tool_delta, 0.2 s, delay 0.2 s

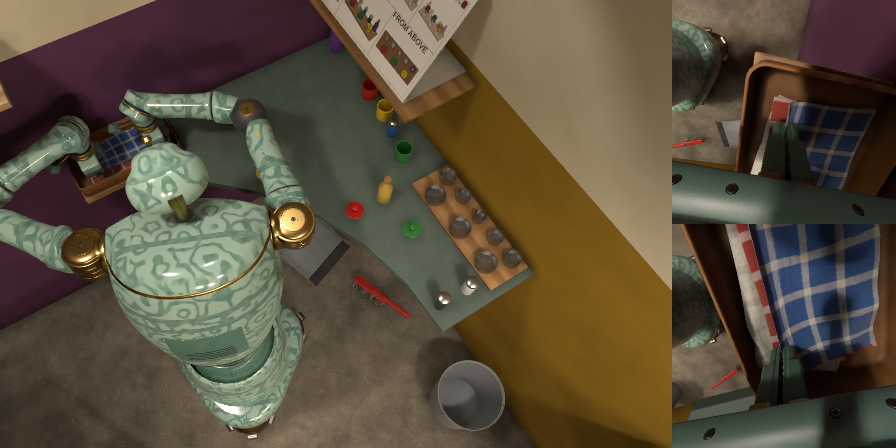R -476 1412 872, -2 100 6, -51 -6 86, 2. L -632 1410 782, -3 100 6, -51 -6 86, 2. Base. Camera 1451, 3 91 41, 100 -3 0

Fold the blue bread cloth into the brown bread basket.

R500500503501501500515 L498500504502501499512 B500500500
